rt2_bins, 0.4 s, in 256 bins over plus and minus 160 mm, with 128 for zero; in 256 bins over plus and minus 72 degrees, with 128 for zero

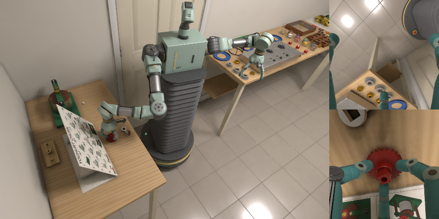R 298 -542 36, -1 0 -100, 85 -53 0, 42, tips 0 -29 146, 25 15 146, -25 15 146. L 241 441 286, 1 0 -100, 0 -100 0, 142, tips 0 82 147, 71 -41 147, -71 -41 147. Base. Camera 1095 -564 1113, -62 28 -73, 34 94 7

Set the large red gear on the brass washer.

0 127 128 126 128 128 128 201 128 132 128 125 126 128 132 126 128 128 128 128 128 128 128 0 128 128 128 128 128 128 128 128 128 128 128 128
